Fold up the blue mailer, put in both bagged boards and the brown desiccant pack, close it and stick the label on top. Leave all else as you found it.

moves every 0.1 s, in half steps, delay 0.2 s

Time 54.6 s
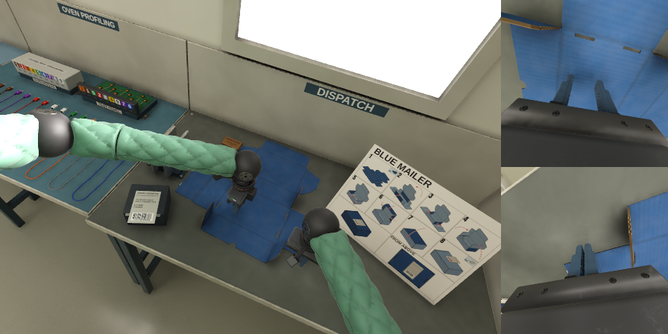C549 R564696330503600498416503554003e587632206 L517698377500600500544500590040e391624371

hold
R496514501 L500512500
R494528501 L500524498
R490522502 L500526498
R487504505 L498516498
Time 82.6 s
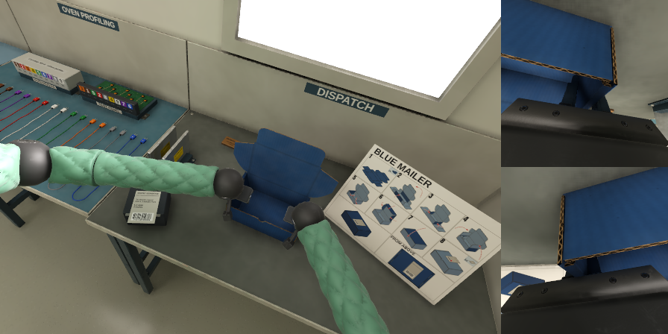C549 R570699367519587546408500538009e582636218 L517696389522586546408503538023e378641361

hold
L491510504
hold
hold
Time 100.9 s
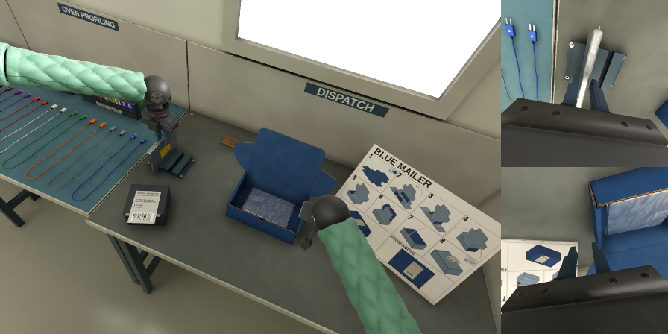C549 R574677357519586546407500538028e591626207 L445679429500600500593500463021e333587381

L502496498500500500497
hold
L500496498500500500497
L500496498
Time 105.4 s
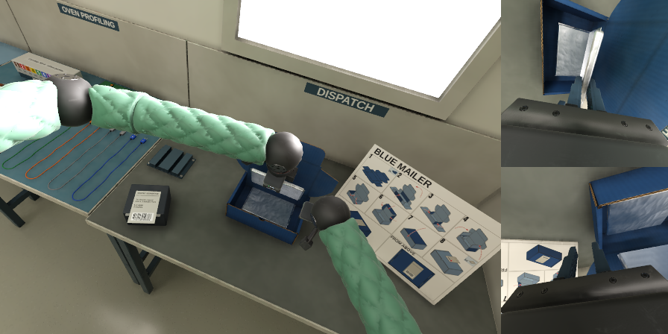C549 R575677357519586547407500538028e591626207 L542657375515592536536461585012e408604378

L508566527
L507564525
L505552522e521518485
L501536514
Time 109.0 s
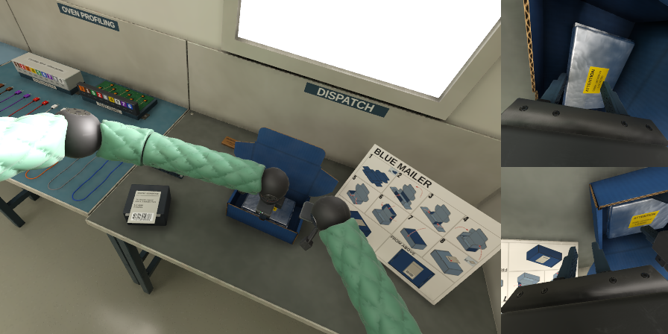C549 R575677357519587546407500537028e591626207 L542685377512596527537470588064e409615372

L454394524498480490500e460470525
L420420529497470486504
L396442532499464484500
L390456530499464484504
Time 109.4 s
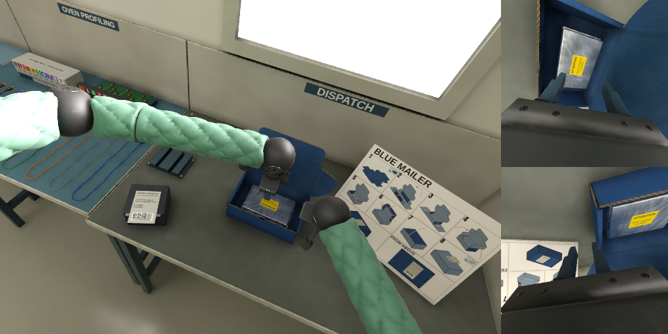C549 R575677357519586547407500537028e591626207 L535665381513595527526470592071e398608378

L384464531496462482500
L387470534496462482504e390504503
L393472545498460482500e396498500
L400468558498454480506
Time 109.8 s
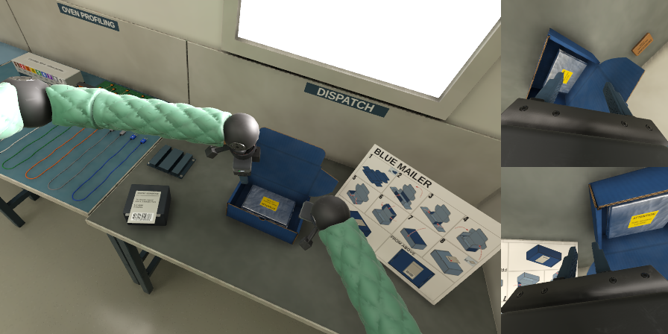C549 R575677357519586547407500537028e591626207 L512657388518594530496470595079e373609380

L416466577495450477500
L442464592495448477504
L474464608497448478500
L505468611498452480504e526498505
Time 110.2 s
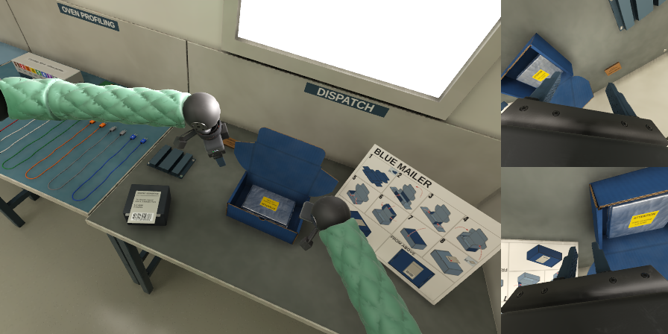C549 R575677357519586547407500538028e591626207 L493650402521591534460476588089e354609379

L527478615498456480500
L539490608498460482500
L543518603498462482500
L539546594501466484505
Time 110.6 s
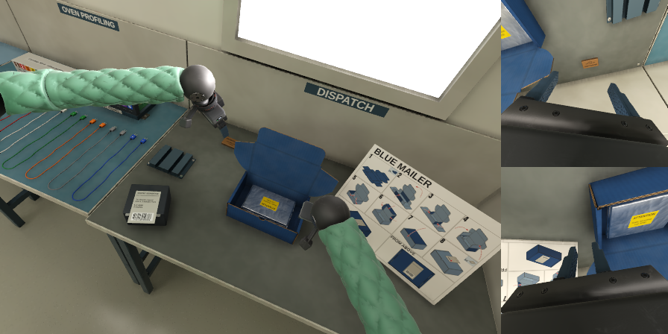C549 R575677357519587546407500538028e591626207 L495645426522589539429487569093e360609379

L530574575501474487500e569532489
L525592558500480490500e564534484
L518608545500484492500e561542479
L515614532501490496500e559544477
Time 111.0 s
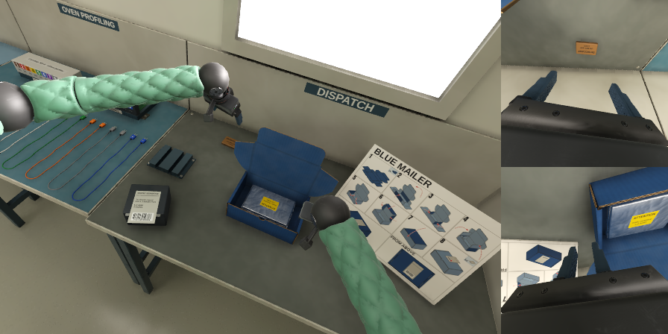C549 R575677357519587546407500537028e591626207 L503660447522588543413497549098e372615377

L511618522502492498500e558544475
L510614518502494498503e558542473
L508592510502498498500e550534475
L503568503502500498500e543524483
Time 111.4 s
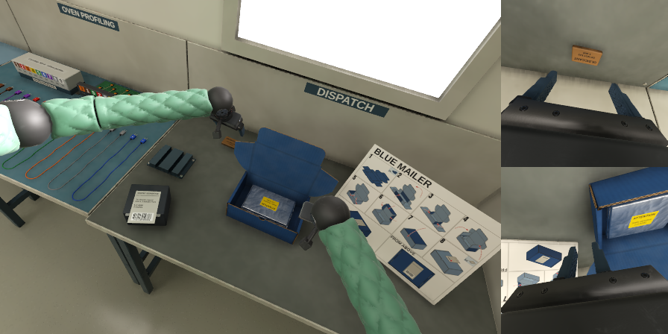C549 R575677357519587546407500538028e591626207 L505682453521587545410499543098e380624372

L500534500
hold
hold
L500498498
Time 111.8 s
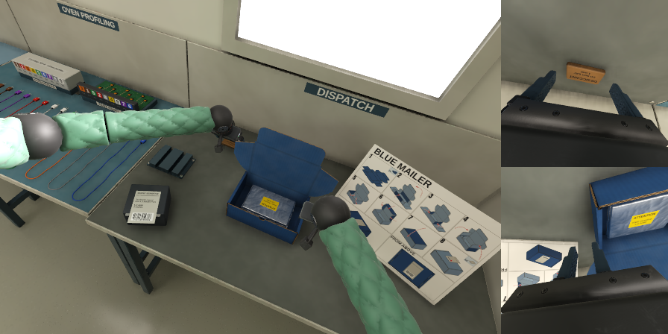C549 R575677357519586546407500538028e591626207 L506694454522586545409500543101e382627370

hold
hold
L498496498
hold
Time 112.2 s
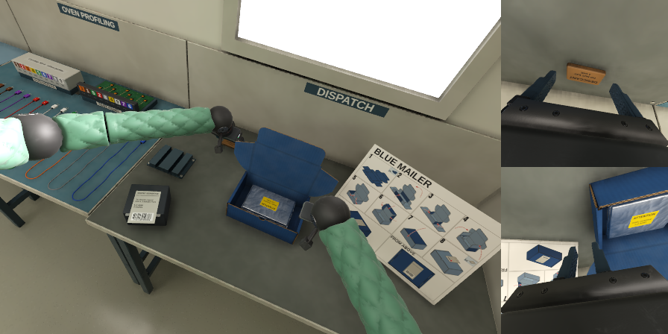C549 R575677357519587546407500538028e591626207 L507694454522586545410500543101e383627370

hold
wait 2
L502516508
L506534517500500500497
L508536519
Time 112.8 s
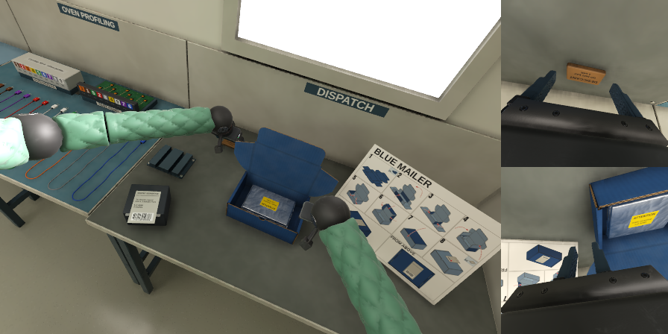C549 R575677357519586546407500538028e591626207 L507694455522586545410500543101e384627370

L503526516
L502512508
L498500500500500500497
hold
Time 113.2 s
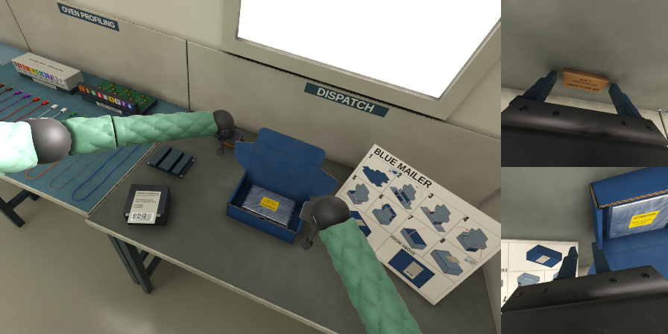C549 R575677357519587546407500537028e591626207 L508702458521587545410500543098e389629369

L496498499500500500497
hold
L498498498500500500497
hold
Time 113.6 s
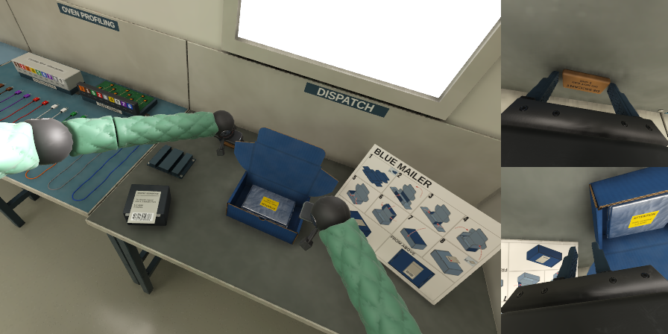C549 R575677357519586546407500538028e591626207 L508702458521587545410500543092e389629369

L498498498500500500497
hold
L498498498500500500497
hold
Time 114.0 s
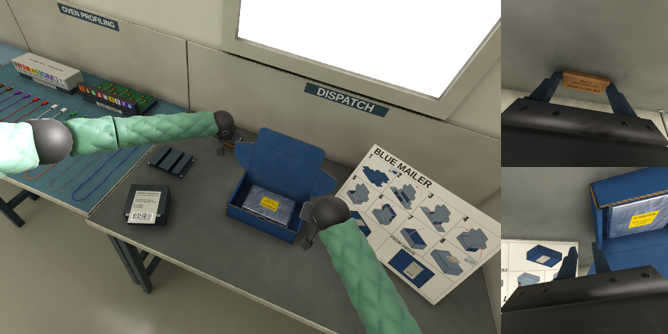C549 R575677357519586546407500538028e591626207 L508702458521587545410500543086e389629369

L496498501500500500497
hold
L498498500500500500497
L498498498
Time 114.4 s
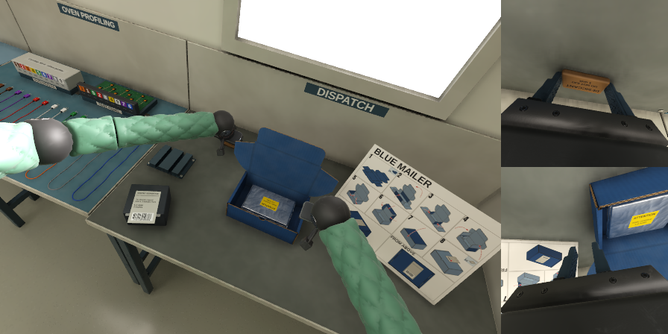C549 R575677357519586547407500538028e591626207 L508702458521587545410500543080e389629369

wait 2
L487458476
L477422450500498500500
L466412426e437490511
L459426404e432494506
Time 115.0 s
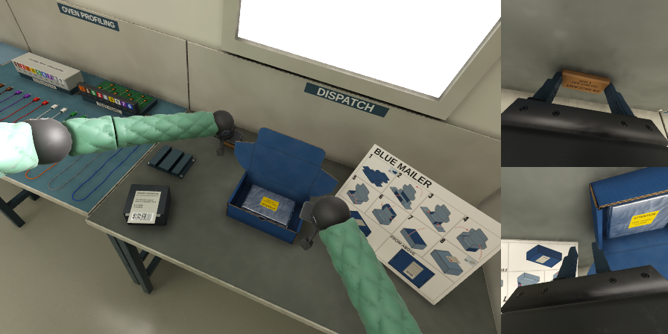C549 R575677357519587546407500537028e591626207 L507697455521587545409500543079e382628370

L455434397e433500500
L457438395e440502496
L461442394500498500500e450502494
L471444392e462500494
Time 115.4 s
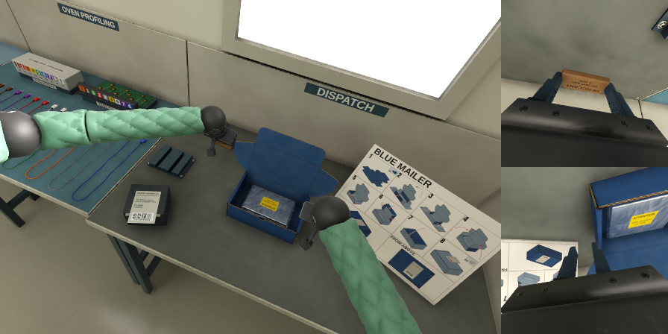C549 R575677357519586547407500538028e591626207 L498682435521586546409500542079e364627370

L486450386e480506494
L502456383e503512493
L533468387e540520494
L562482397498498500500e572526491
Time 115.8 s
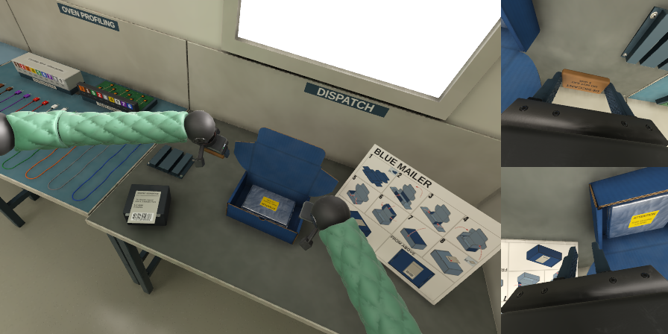C549 R575677357519587546407500538028e591626207 L493671412521586546409500541079e357628369

L586500414e600530489
L603510427500498500500e616528486
L610520442e621526480
L608522452e620520476
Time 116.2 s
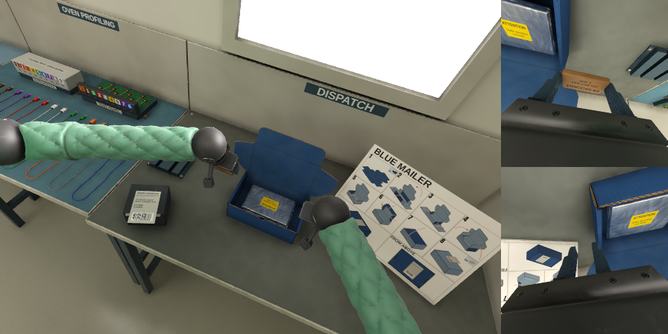C549 R575677357519586546407500538028e591626207 L508669392520587546408500540079e374634366

L609526454e621518472
L607528455e618516469
L584530464e596512469
L556526476500498498500e568508475
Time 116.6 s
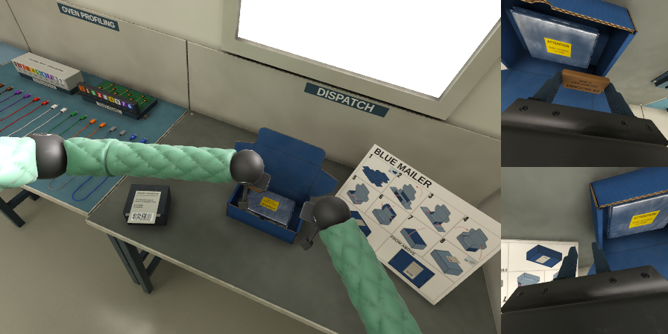C549 R575677357519587546407500537028e591626207 L532675382519587546408500540079e397638361

L524514489e537504484
L503502497
hold
hold
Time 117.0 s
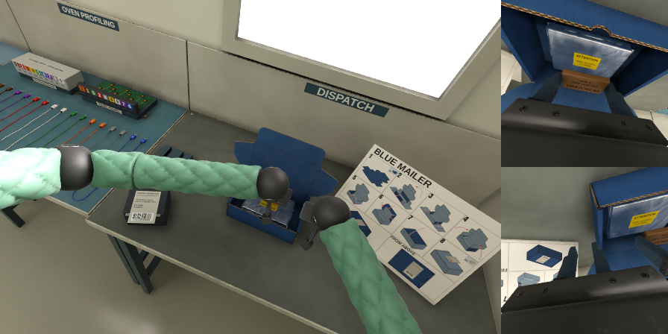C549 R575677357519586547407500537028e591626208 L543680378519587546408500539079e405639358

L498528498
L500558498
L497566497
L498548498
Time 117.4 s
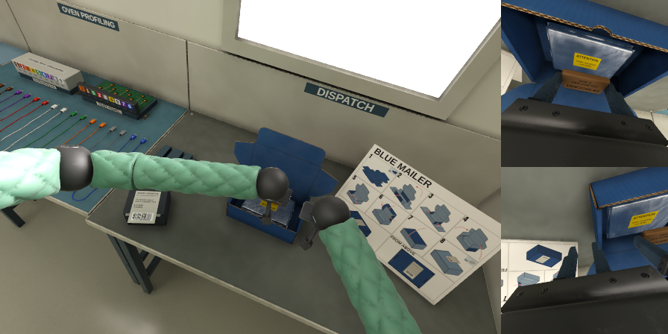C549 R575677357519586547407500538028e591626207 L543684378519587546408500539079e405641356

L496532501
L496518499500502500513e510500498
hold
hold
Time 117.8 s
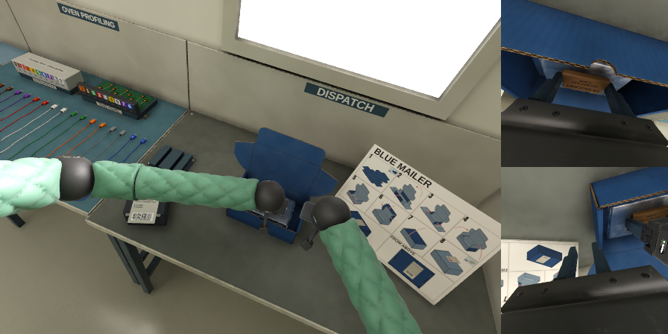C549 R575677357519586546407500538028e591626207 L543694378520587546408500539079e405644354

hold
hold
hold
R511464506500468500500 L498444500
R528434515500436502500 L494394501500502500494
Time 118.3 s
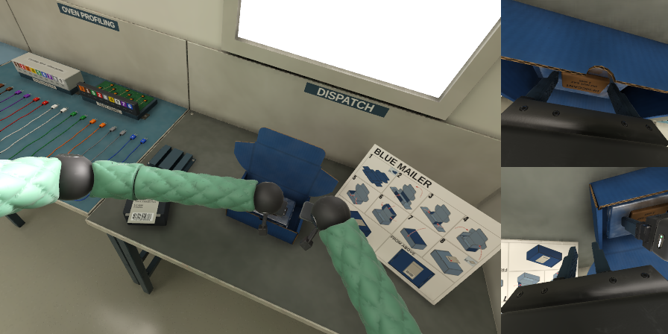C549 R575677357519586547407500538028e591626207 L543695378520587546408500540092e405643354

R541422520502426502500 L480378502498516502500e488454541
R540430526502426502504 L460388503497532507487e466446552
R541434530502428502500 L444398506496542509500e448444554
R540434532503428503500 L434404506494546511492e439444550
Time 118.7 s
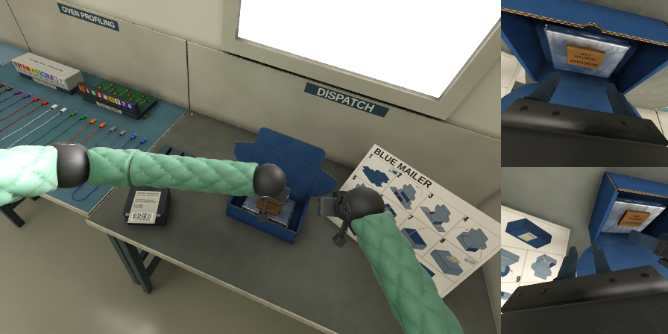C549 R583664361494586550401499489028e598613207 L539673378523587543413498550079e400635362

R542434532503426503500 L426404510494550511500e435438549
R546432531504422501500 L421400513495556513490
R542440532504422501500 L423406525493562516500
R532452534502422502504 L428416538491570516490
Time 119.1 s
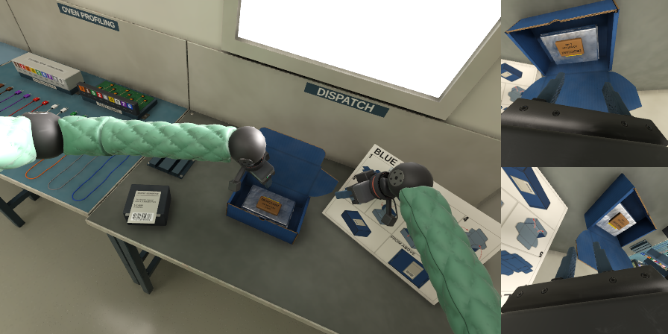C549 R594649369463585539426498433032e599605219 L522650381529591528442493581061e384622373

R511482532502434500500 L441438558491574516500
R489514527502454500500 L455462577491576516490
R483526514500476500500 L472488590492576518500
R488514503 L484508599492576518495
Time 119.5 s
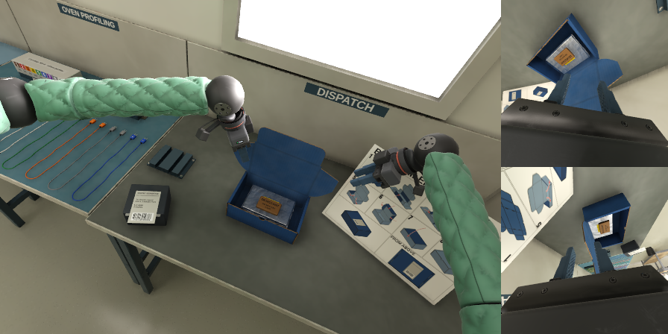C549 R596647375450584522457499410036e594602238 L512640392528596509486494599041e372607381

R497500497 L492520586493566516500
L498522556496550511500
L498516531497532507500
hold
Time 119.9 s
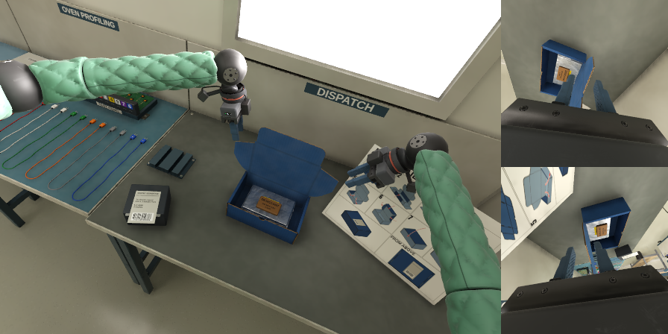C549 R595649376449584520461498408036e593603240 L510644410517598493533501594036e377601383

hold
L498498498502500500500
L498498498
hold
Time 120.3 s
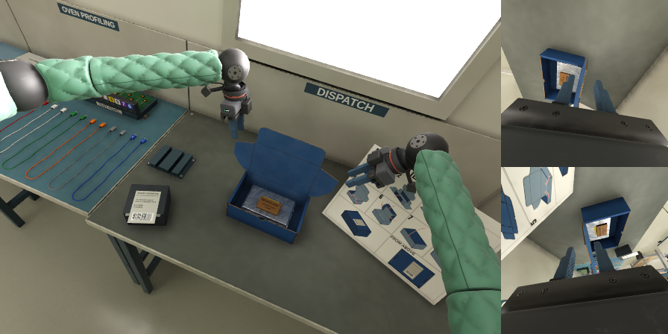C549 R595649376449584520461498408036e593603240 L510645412516598492539502592036e378601383

hold
hold
R496496499
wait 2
R477528505500500500490 L503536497500498500490
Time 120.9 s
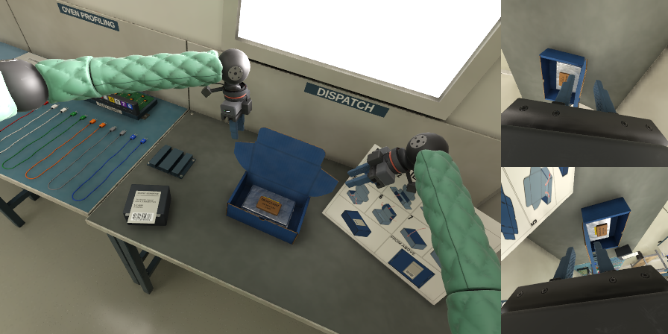C549 R595649376449584520461498408036e593603240 L510645411516598492539501592036e379601383

R458558513500500500480 L509570494500498500480
R458562513 L509572494498498500500e530530487
R475532509500500498478 L502538500500498500484
R486512503 L500514498
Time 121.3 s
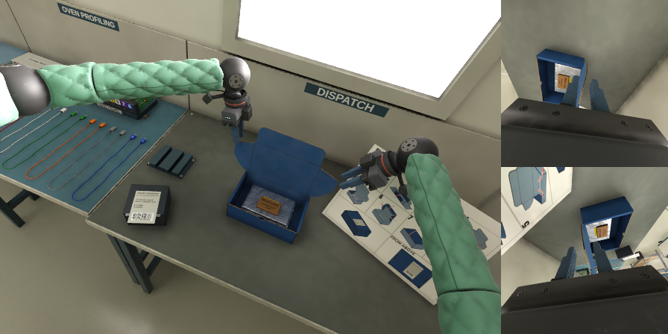C549 R590657378449584520461498408016e590608241 L512655410515598492538502592016e381605381

hold
hold
R491502498502502500500 L499506496500496500500
R485502489504518499500e504508481 L495506487503482497500
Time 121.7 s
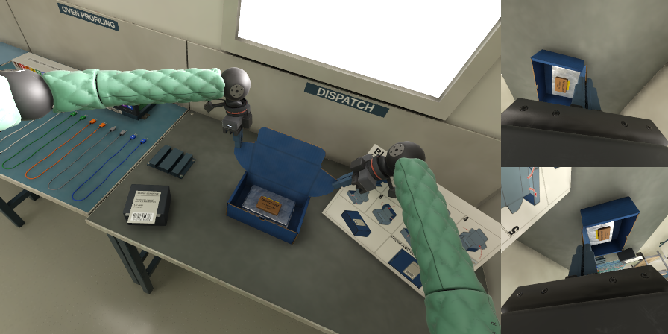C549 R588659378450584521460499408002e590608242 L512658411516598492537501593002e381605381

R479504478509536496500 L490506473509464496500
R472506467513552495500 L490508461512446491500
R467508462516562497500 L490510455512438489500
R463512463518568498500 L494514454512434487500
